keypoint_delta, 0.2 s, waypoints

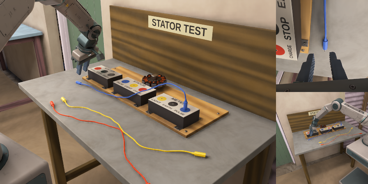R -259 415 1126, -30 89 34, -60 10 -80, 27. Base. Camera 491, -1 43 91, 100 2 0

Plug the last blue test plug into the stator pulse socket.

R497531514486500494480490498 B500500500
